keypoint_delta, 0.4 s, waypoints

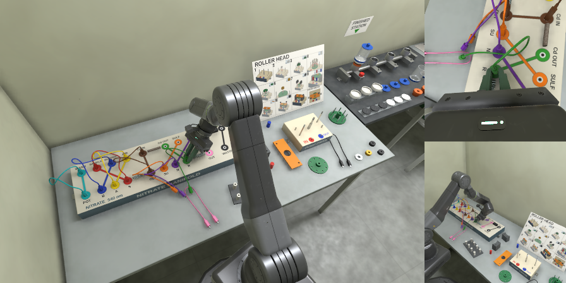R -54 935 619, -44 81 -37, -64 1 77, 14. Base. Camera 1009, 4 80 60, 100 -5 0

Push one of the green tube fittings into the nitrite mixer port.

R502499501488499509506498487 B500500500
